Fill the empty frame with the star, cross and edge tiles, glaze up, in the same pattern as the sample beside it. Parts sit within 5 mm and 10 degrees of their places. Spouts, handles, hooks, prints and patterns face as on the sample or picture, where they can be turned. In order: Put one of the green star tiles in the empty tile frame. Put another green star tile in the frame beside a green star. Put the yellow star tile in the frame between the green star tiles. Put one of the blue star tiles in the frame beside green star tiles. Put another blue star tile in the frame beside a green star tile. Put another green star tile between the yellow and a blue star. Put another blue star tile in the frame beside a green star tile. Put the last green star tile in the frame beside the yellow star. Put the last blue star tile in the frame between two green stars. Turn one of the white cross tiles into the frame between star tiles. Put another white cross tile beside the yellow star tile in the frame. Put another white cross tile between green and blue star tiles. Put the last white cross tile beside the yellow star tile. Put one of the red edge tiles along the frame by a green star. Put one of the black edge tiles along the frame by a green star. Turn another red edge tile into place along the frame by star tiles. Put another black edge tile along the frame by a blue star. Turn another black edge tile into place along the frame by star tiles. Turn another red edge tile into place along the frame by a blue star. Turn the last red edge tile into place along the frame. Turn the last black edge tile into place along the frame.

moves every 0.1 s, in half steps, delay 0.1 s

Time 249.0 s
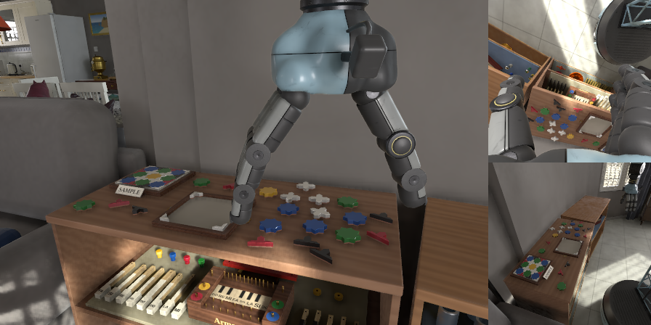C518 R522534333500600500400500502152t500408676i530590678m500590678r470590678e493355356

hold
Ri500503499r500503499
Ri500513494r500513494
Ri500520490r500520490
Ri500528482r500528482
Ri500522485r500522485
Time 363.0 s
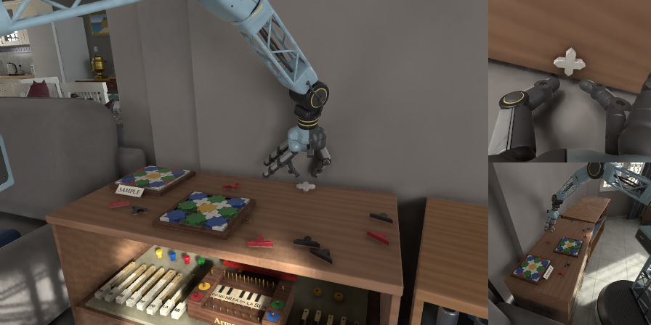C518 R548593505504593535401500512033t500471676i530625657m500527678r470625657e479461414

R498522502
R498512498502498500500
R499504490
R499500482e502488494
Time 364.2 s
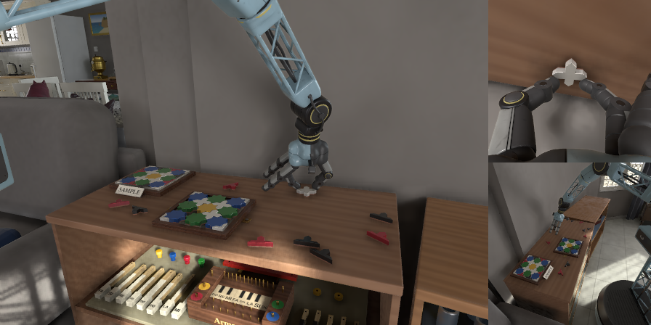C518 R547597492504593537401500511033t500471676i530625657m500527678r470625657e483454405

hold
hold
hold
hold
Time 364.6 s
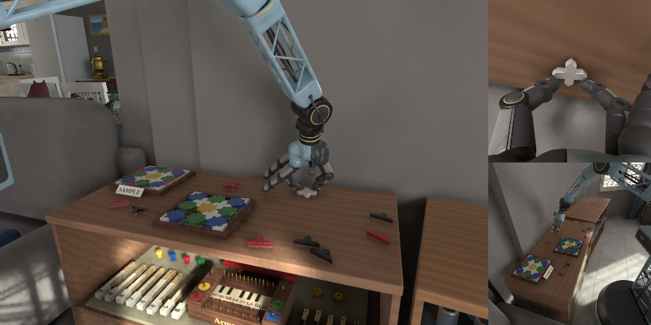C518 R547597491504593537401500511033t500471676i530625657m500527678r470625657e483454405

R500488500498500500500t500497500m500503500
R500476502492500501500t500495500m500504500
R498462502478500501500t500496500e465488542
R496460502464500504500e450502565
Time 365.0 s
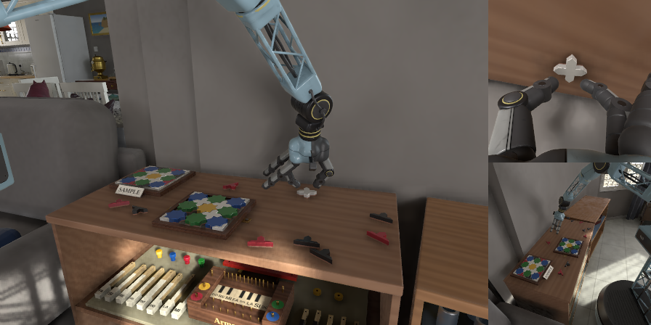C518 R547593490503595531401500511040t500467676i530625657m500530678r470625657e480452409

R498462500458502505500e447518576
R496470496458502505500e452532569
R496482494466500502500
R498492496478500501500
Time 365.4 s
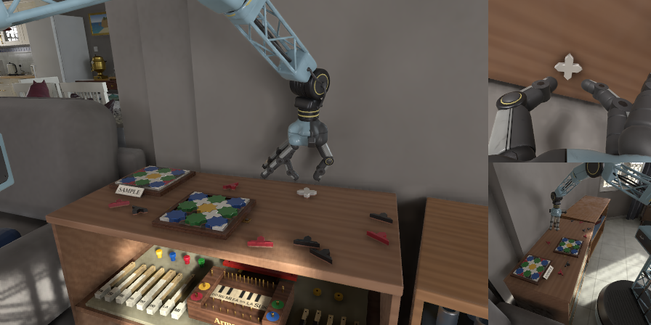C518 R546587489500600505401500511041t500466676i530625657m500531678r470625657e471457421

R498496498488500501500
R500500498
hold
hold
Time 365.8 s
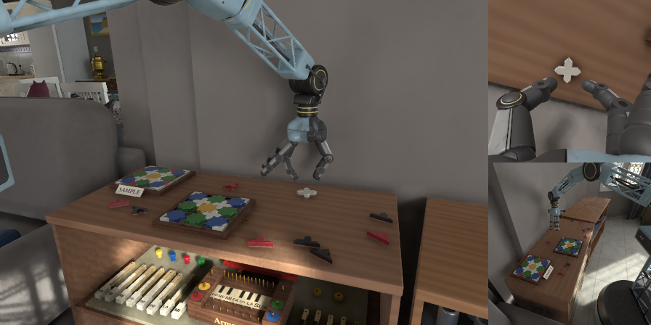C518 R546586489500600500401500511041t500466676i530625657m500531678r470625657e470459423

R500510498500502500500
R498524496500504500500
R498534494500504500500
R498534496500504498500
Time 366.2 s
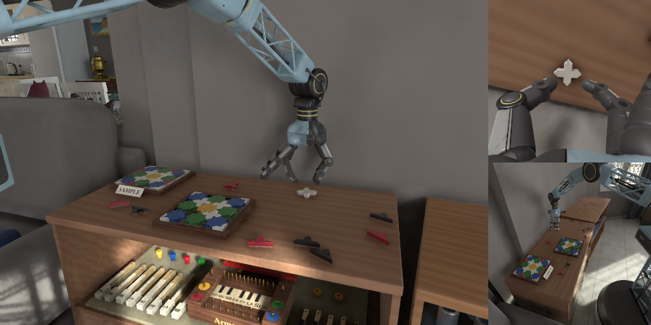C518 R546590488500600500401500513041t500466676i530625657m500531678r470625657e470461424

R498528496
R500520500t500501500m500499500
R500510500t500505500m500496500
R500504500
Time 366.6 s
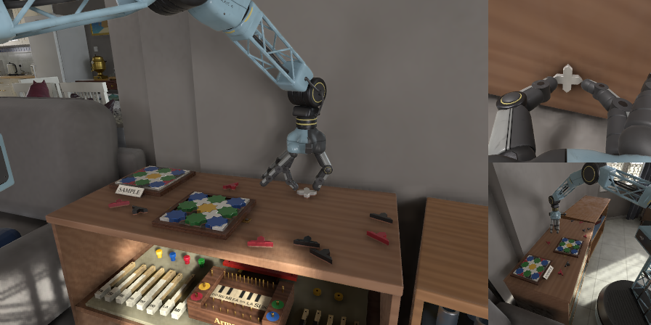C518 R546595488500600500401500514039t500467676i530625657m500530678r470625657e471464424

Rt500505500m500496500
R500500500t500505500m500496500
Rt500501500m500499500
Rt500503499i500498501m500494499r500498502
R500500500t500504499i500495504m500493498r500493506
R500490500i500494505
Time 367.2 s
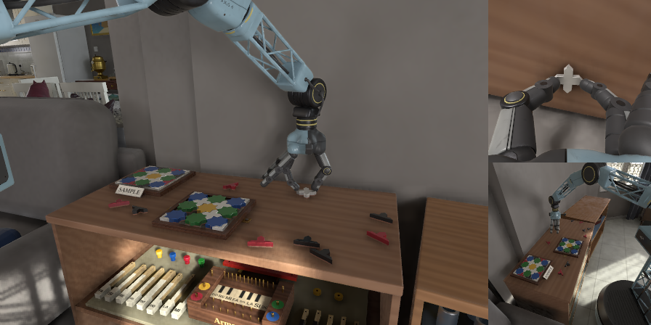C518 R546595488501600500401501514033t500471676i530623658m500528678r470624657e471464424

R498478498t500505499i500492506m500493498r500493506
R486464495t500505499i500492506m500494499r500493505
R471460490500502500500t500501501i500506495m500501502r500506494
R473474492t500503501m500500502r500508493
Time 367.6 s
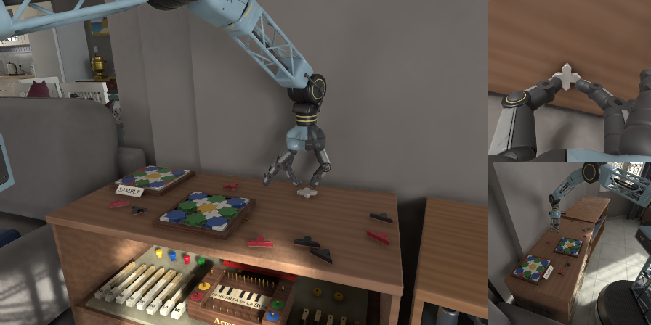C518 R544590487501600500401501514019t500477675i530615665m500519676r470615665e469457423

R490490495t500503501m500499502
Rt500504500m500496500
R500500500500500500500t500505500m500495500
Rt500505500m500495500
